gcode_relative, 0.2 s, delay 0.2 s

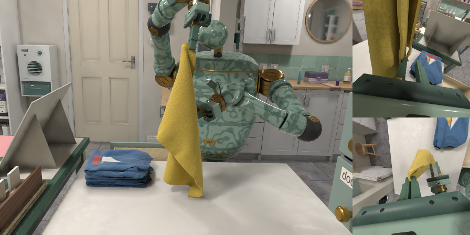R 536 0 1309, 36 0 -93, -79 -53 -31, 3. L 494 -29 1059, 60 -71 -37, -76 -65 1, 22. Base. Camera 1472 258 1346, -92 -29 -26, -31 95 3

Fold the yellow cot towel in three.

T1 G91 G1 X0.0 Y0.0 Z0.0 A0.0 B0.0 C0.0 S0.0
